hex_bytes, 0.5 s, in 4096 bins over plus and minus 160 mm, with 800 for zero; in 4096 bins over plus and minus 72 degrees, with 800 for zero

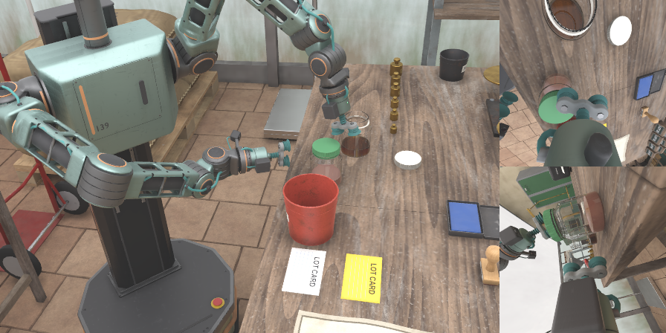R 40 788 1156, 97 8 24, -8 100 -1, 40. L 183 716 1126, 23 96 -14, 75 -27 -60, 40. Camera 1711, -4 58 81, 100 8 0

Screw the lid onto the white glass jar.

6B77F884A84C6C77E2000AF89F091C6A4796246000
